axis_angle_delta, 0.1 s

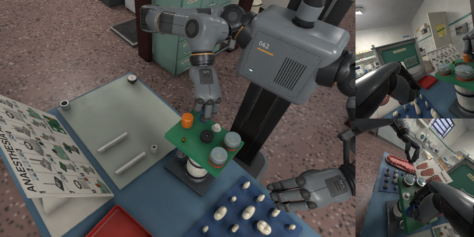R 449 -73 241, 2 2 -100, 67 74 3, 8, tips 16 33 124, 24 57 125, 6 59 124, -14 43 56. L 530 177 236, 23 -53 -82, -84 32 -44, 0, tips 15 -38 123, 24 -49 124, 6 -50 124, -13 -51 121. Base. Camera 849 101 723, -53 -35 -77, -62 78 7

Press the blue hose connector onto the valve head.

right position: -0.1 0.0 0.0; rotation: -0.15 -0.99 0.05 0.1; gripper: 0.0; thumb: 0.3 1.9 -0.7; index: -0.1 -1.2 -0.5; middle: 0.0 -0.8 -0.4; ring: 0.0 0.0 0.0
left position: 0.0 0.0 0.0; thumb: 0.0 -0.3 0.0; index: 0.0 -0.3 0.0; middle: 0.0 0.0 -0.1; ring: -0.1 -0.1 0.0
base: 0.0 0.0 0.0
